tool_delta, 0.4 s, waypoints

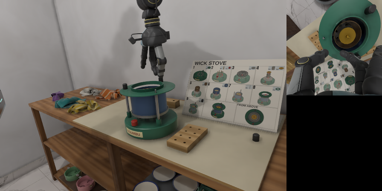R 45 132 774, 2 100 3, -26 -2 97, 34, tips 0 -30 175, 30 123 158, 0 28 178, -30 124 157. Camera 419, -3 28 96, 99 12 0

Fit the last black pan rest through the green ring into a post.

R383400547501497496500t500500500i500502498m500501500r500499501
